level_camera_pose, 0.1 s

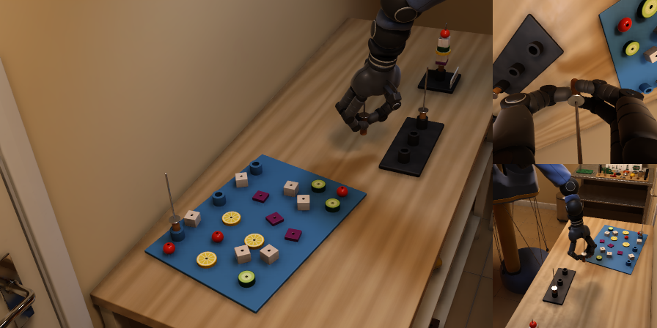R 213 779 1223, -14 97 21, -94 -7 -32, 4, tips 0 -16 158, 15 9 159, -15 11 161. Base. Camera 897, -5 58 81, 100 8 0
R553695556486597521406493468004t500500500i500500500m500500500 B500500500

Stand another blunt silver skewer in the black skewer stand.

R566694561486597522406494468000t500503498i500499499m500494497
